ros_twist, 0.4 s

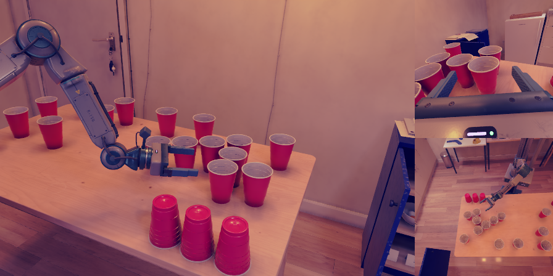R 679 -214 142, 82 -56 -14, -57 -82 -5, 108. Base. Camera 133 -866 620, 62 66 -43, 74 -67 3

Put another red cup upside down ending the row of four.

twist: {linear: {x: 0.017, y: -0.005, z: -0.021}, angular: {x: -0.07, y: 0.05, z: 0.00}}
gripper: {position: 0.108}
cmd_vel: {linear: {x: 0.000, y: 0.000}, angular: {z: 0.000}}
